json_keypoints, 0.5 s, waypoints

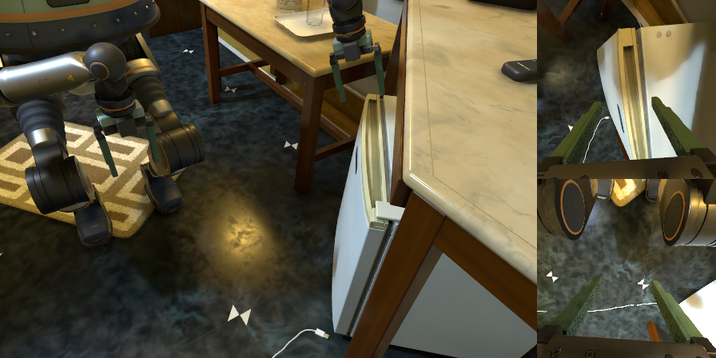R 284 13 191, 0 0 -100, 0 100 0, 80. L 409 537 277, 26 23 -94, 68 65 35, 80. Camera 941 -74 702, -62 41 -67, 53 85 2
{"right": {"points": [284.2, 13.1, 310.8, 284.2, -36.9, 190.8, 284.3, 63.1, 190.8]}, "left": {"points": [376.9, 509.1, 389.6, 442.5, 569.1, 294.7, 374.7, 504.4, 259.7]}}

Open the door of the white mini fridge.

{"right": {"points": [282.9, 5.9, 316.6, 282.9, -44.1, 196.6, 282.9, 55.9, 196.7]}, "left": {"points": [378.2, 510.1, 380.3, 430.2, 557.2, 278.4, 389.5, 518.4, 257.4]}}
